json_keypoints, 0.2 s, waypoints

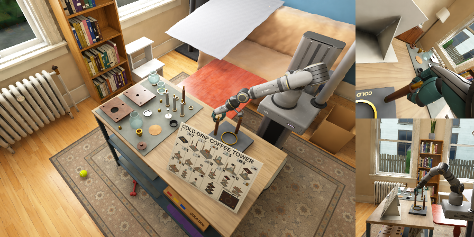R 451 -204 153, 0 0 -100, 63 -78 0, 8, tips 10 29 104, 18 53 106, 3 46 103. Base. Camera 1162 181 1063, -47 -46 -75, -70 72 -1
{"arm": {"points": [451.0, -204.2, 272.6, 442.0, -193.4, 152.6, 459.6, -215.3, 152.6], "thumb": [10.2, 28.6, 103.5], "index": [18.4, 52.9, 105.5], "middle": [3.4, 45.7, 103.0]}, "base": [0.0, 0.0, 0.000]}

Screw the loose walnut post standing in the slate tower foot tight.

{"arm": {"points": [454.5, -201.6, 274.3, 445.0, -190.3, 154.3, 463.1, -212.7, 154.3], "thumb": [10.2, 27.6, 103.5], "index": [18.4, 53.9, 105.5], "middle": [3.4, 45.9, 103.5]}}
